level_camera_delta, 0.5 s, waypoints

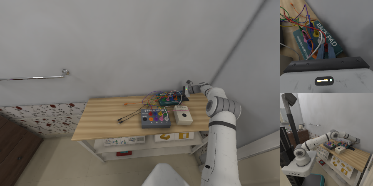R 336 603 634, -73 61 31, 37 -2 93, 10. Base. Head 46 43. Camera 664, 0 68 73, 100 0 0

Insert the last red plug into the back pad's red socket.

R500508500497500496495
